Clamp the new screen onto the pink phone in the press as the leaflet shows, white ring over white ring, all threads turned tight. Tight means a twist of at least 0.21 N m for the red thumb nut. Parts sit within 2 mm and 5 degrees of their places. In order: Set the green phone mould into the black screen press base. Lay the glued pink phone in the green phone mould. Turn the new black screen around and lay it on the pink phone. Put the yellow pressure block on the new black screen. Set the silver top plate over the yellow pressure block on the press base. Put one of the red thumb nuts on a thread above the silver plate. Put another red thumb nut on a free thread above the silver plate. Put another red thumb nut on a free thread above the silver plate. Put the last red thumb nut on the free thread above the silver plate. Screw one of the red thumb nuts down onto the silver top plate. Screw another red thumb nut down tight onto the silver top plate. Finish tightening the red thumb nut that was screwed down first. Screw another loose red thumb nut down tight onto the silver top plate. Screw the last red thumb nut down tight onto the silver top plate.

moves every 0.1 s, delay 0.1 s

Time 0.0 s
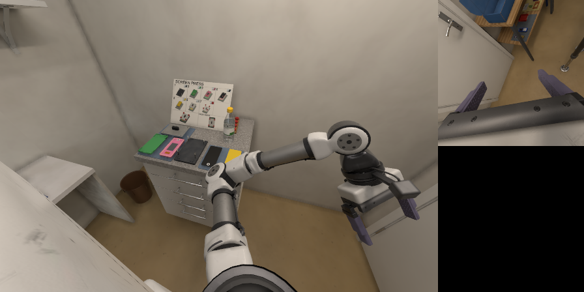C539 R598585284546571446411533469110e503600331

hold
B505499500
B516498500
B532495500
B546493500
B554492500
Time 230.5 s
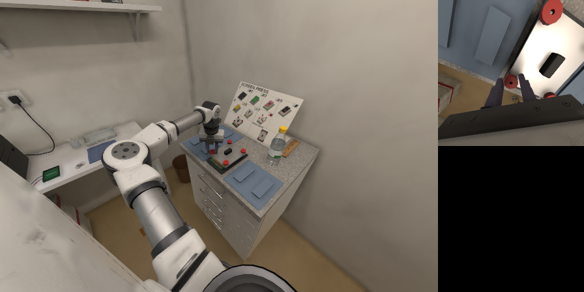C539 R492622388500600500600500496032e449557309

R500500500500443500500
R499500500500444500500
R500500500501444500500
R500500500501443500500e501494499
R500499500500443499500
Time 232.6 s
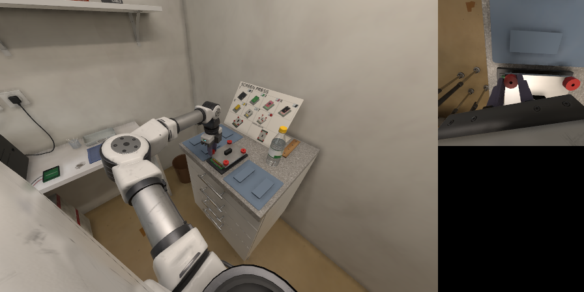C539 R492622388500600500561500579026e450553309

R500500501500557500500
R500500501500557500500
R500500501500557501500
R500500501500556501500
R500500501500556500500
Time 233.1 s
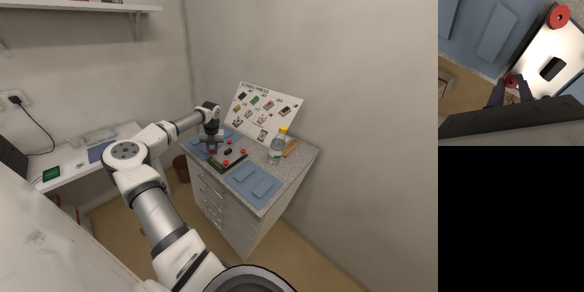C539 R492622388500600500599500487026e449558309

R500500501500557500500
R500500501500557501500
R500500501500557501500
R500500501500557500500
R500500501500557500500
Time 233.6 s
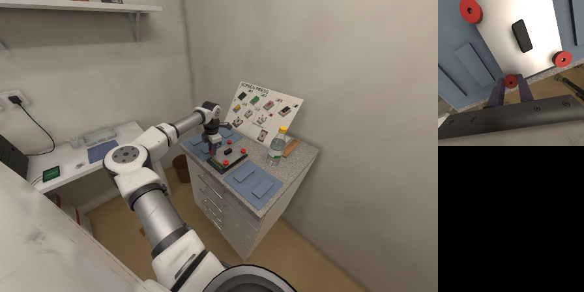C539 R492622388500600500539500408026e448561310

R500500501500557500500
R500500500500557500500
R500500500500557501500
R500500500500557501500
R500500500500557500500
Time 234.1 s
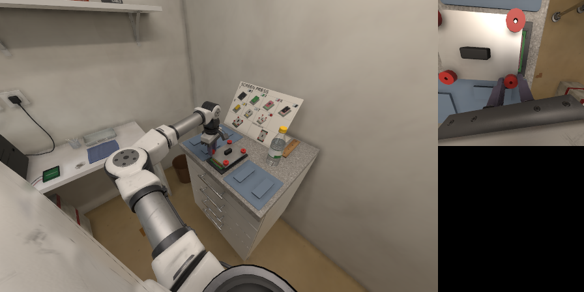C539 R492622388500600500440500420026e448564310

R500500500500557500500
R500500500500556500500
R500500500500556501500
R500500500500553501510
R500500500500536501505
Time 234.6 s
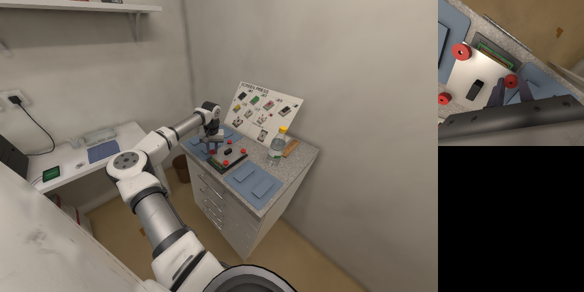C539 R492622388500600500401500511026e448566310

R500500500500513500500
R500500500500482500500
R500500500500457500500
R500500500500445500500
R500500500500443500500
